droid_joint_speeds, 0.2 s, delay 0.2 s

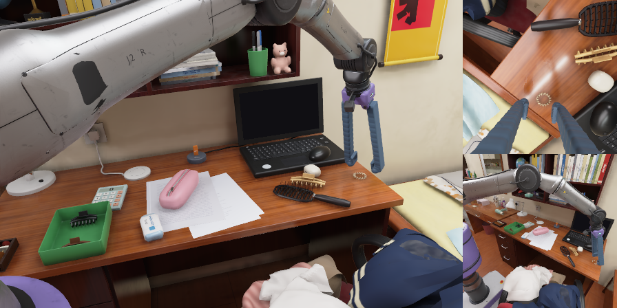R joints 55 71 49 0 39 -1, 655 -901 63, 21 -29 -93, 82 58 0, 60. Torso joints 223. Camera -253 -280 621, 88 -16 -44, -21 -97 -7

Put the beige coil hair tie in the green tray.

[-0.01, 0.09, -0.08, -0.01, -0.01, 0.01, 0.82, 0.000]
